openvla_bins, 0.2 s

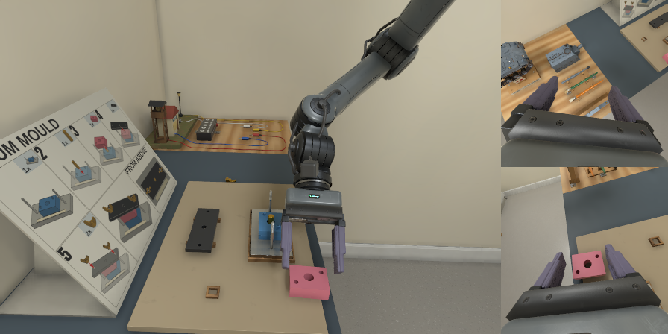R 101 158 502, -9 90 -42, -100 -6 8, 75. L 31 202 10, -58 48 66, 66 -20 73, 94. Base. Camera 432, 2 -89 -45

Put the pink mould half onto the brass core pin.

127 139 134 129 127 128 204 128 128 128 128 128 128 255 128 128 128
